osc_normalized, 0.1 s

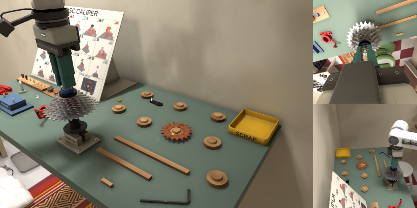R 581 205 171, 0 0 -100, 4 -100 0, 16. Base. Camera 363 -317 395, 60 63 -48, 71 -70 -2

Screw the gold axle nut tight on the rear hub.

[0.000, 0.001, 0.000, -0.009, 0.006, -0.347, 1.00, 0.000, 0.000, 0.000]
